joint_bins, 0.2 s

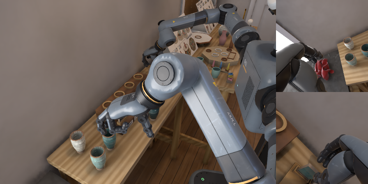R joints 55 97 -58 108 -116 62 -130, 544 -382 105, -5 -17 -98, 96 -28 0, 22, tips 16 28 124, 25 67 125, 6 66 125, -13 40 66. L joints 24 77 14 125 77 -98 38, 496 348 323, 0 0 -100, -100 0 0, 96, tips 17 13 122, 29 -106 123, 6 -107 125, -13 -40 67. Torso joints 597. Camera 386 708 723, 17 -78 -60, -98 -20 -2

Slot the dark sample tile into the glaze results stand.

124 125 126 128 121 124 134 32 128 128 128 128 127 128 128 127 129 128 128 128 127 128 129 128 128 128 128 255 128 128 128 128 128 128 128 128 128 128 128 128 128
